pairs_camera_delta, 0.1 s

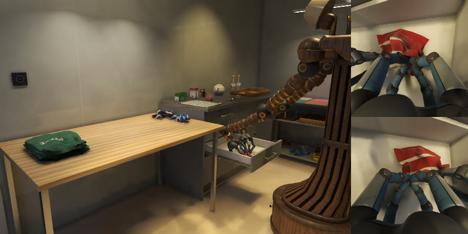R 667 324 2261, 12 90 -41, -99 11 -3, 10, tips 0 -16 174, 12 0 171, 0 13 172, -12 -1 172. L 592 342 2184, 61 79 8, -2 12 -99, 5, tips 0 14 174, 17 1 173, 2 -11 172, -13 1 173. Base. Camera 1319, 0 -98 -22

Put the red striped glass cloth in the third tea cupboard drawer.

R: position x=+2 y=+0 z=+1 rotation rx=+0.2 ry=+0.1 rz=-0.5 grip=-10 thumb thumb_x=+0 thumb_y=+22 thumb_z=-15 index index_x=-28 index_y=+0 index_z=-21 middle middle_x=+0 middle_y=-28 middle_z=-22 ring ring_x=+29 ring_y=+1 ring_z=-22 | L: position x=+0 y=+0 z=+0 rotation rx=-0.6 ry=+0.3 rz=+0.8 grip=-5 thumb thumb_x=+0 thumb_y=-22 thumb_z=-15 index index_x=-31 index_y=-1 index_z=-23 middle middle_x=-1 middle_y=+30 middle_z=-23 ring ring_x=+32 ring_y=-1 ring_z=-24 | base forward=+0 left=+0 turn_left=+0.0
